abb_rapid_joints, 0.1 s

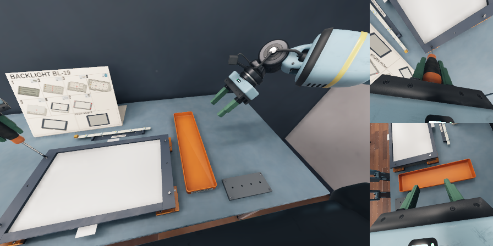R joints 141 53 -116 97 -41 60 118, 516 -195 215, 1 64 -76, 100 0 1, 62. L joints 127 64 -92 80 94 -99 -118, 527 482 195, 1 -1 -100, -72 70 -1, 29. Torso joints 427. Base. Head -10 45. Camera 183 -15 489, 70 -13 -70, -18 -98 0
T_ROB_R: MoveAbsJ [141.2,53.3,-116.1,97.5,-40.6,60.4,118.5], vmax, fine, tool0;
T_ROB_R: g_MoveTo 62.5;
T_ROB_L: MoveAbsJ [127.1,64.1,-92.2,79.7,94.4,-99.3,-118.4], vmax, fine, tool0;
T_ROB_L: g_MoveTo 29.0;
Set_torso [427.0];
Set_base [0.0,0.0,0.0];
Set_head [-10.2,44.7];

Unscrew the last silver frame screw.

T_ROB_R: MoveAbsJ [141.1,53.3,-116.1,97.4,-40.6,60.4,118.4], vmax, fine, tool0;
T_ROB_L: MoveAbsJ [126.1,64.3,-91.1,80.1,93.6,-99.8,-89.0], vmax, fine, tool0;
T_ROB_L: g_MoveTo 0.0;
Set_base [0.2,0.2,0.0];
